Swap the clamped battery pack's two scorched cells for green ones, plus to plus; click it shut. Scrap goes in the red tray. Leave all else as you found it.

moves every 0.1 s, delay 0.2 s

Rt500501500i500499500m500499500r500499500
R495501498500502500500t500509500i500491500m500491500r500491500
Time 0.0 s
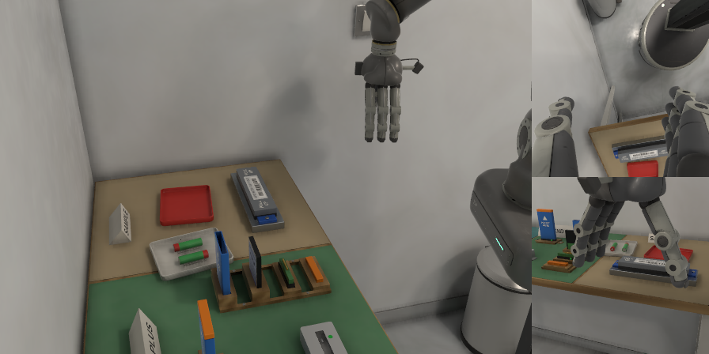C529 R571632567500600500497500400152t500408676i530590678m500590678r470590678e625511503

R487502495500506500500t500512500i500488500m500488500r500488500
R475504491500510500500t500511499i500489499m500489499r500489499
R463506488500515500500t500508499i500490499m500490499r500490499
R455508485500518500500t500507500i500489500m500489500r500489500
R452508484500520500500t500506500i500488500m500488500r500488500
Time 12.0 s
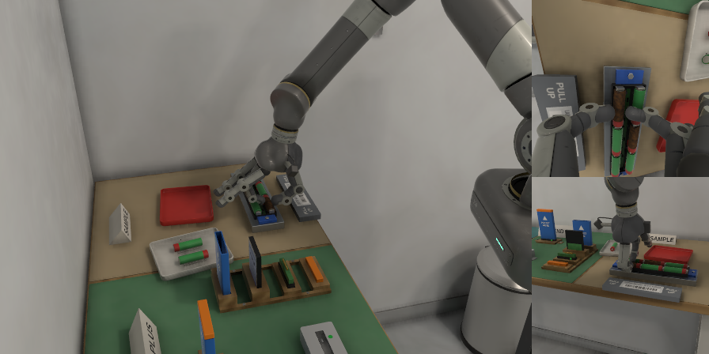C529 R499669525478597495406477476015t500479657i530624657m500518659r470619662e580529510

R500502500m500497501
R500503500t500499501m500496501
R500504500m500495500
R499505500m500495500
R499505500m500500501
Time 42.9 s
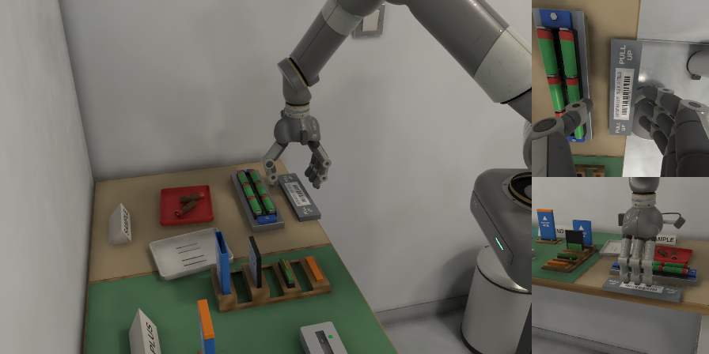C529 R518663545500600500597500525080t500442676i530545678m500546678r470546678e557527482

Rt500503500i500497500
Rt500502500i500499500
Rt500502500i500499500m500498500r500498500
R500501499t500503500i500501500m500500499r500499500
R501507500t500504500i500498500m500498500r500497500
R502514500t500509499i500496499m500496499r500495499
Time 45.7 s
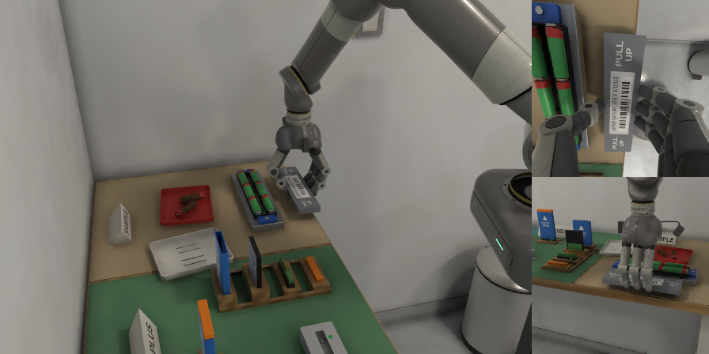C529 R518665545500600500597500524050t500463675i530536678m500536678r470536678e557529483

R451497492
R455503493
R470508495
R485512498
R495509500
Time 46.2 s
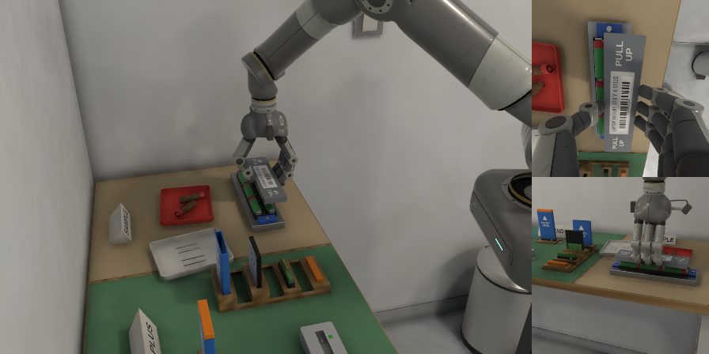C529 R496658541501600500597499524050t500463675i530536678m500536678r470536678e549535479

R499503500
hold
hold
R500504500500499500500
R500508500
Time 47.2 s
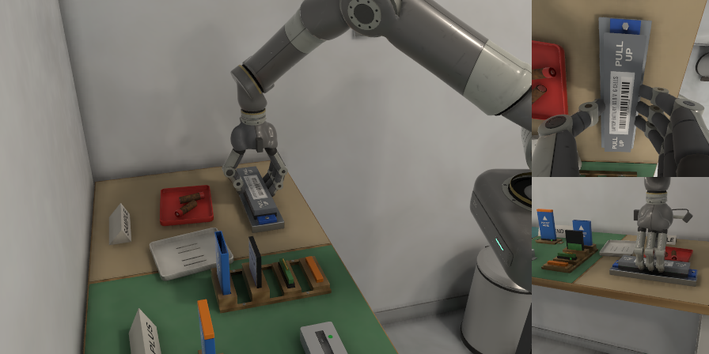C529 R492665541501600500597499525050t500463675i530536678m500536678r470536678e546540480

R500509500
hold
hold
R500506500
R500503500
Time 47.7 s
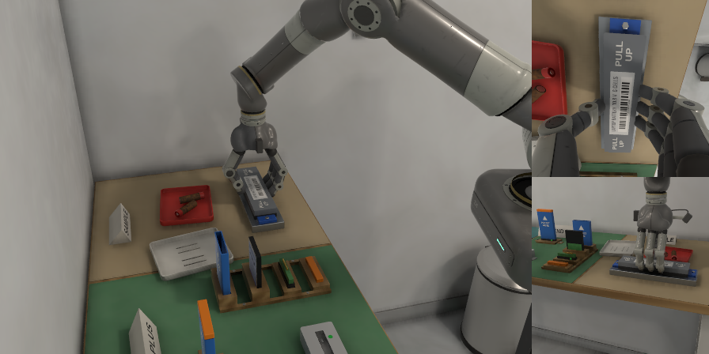C529 R492665541501600500597499525050t500463675i530536678m500536677r470536678e545541480

R500500500
R500498500
hold
R500498500
R500498500500500501500
hold
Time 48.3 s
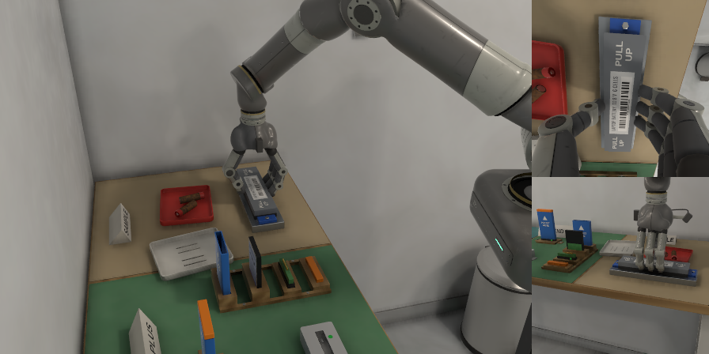C529 R492665541501600500597499525050t500463675i530536678m500536678r470536678e546540479

hold
Rt500516496i500491498m500491498r500491498
R500499500t500499500i500499500m500499500r500499500
R499500500t500499500i500501500m500501500r500501500
R499499500t500498500i500503500m500503500r500503500
R499494500t500497500i500504500m500504500r500504500
R500485500t500492500i500508500m500508500r500508500
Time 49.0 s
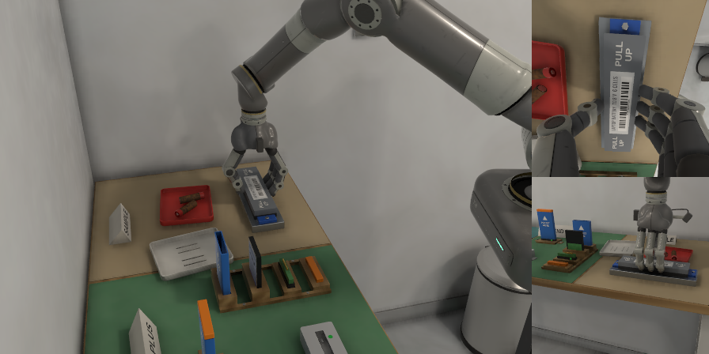C529 R492665541500600500597500525054t500461675i530538678m500538678r470537678e546540479

R501473500t500485500i500514500m500514500r500514500e509486498
R501464500e512482497
R500459500i500507500
R500459499t500496500
R500466500
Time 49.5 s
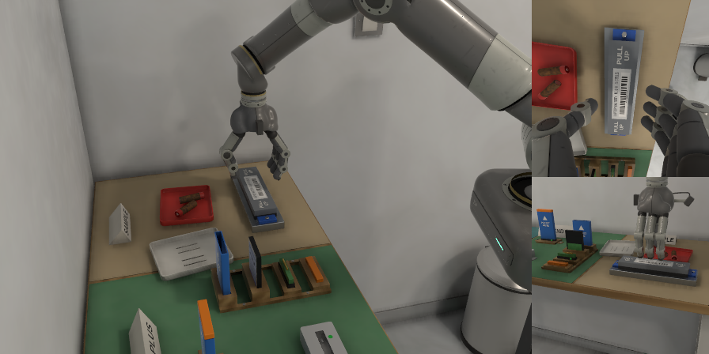C529 R492651541500600500597500525080t500448676i530552678m500552678r470551678e550534478

R500475500
R500487500
hold
hold
hold
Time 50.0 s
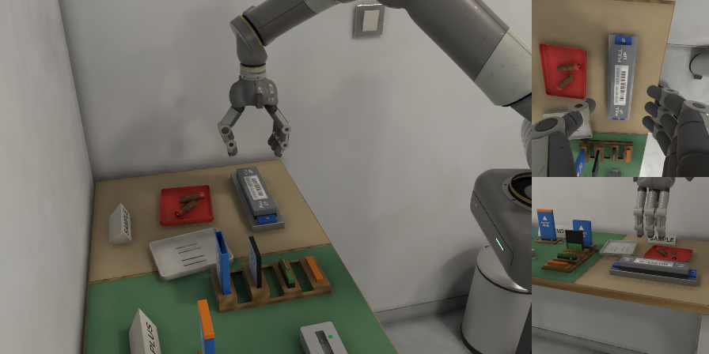C529 R492637541500600500597500525084t500446676i530552678m500553678r470553678e554527475

hold
hold
hold
hold
hold
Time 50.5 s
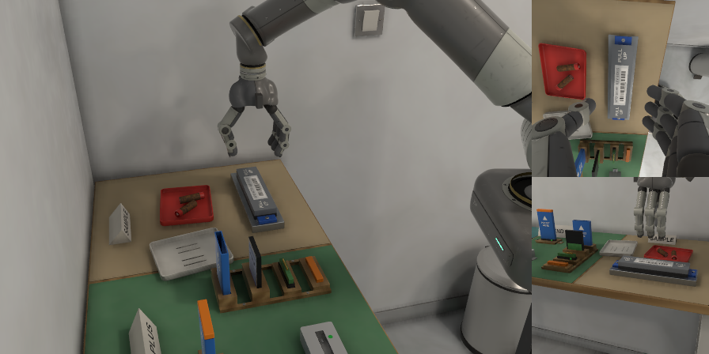C529 R492637541500600500597500525084t500446676i530552678m500553678r470553678e554528475

hold
hold
hold
hold
hold
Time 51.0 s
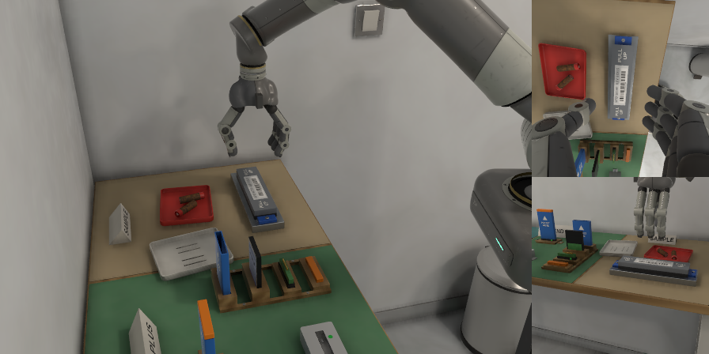C529 R492637541500600500597500525084t500446676i530552678m500553678r470553678e554528475

done
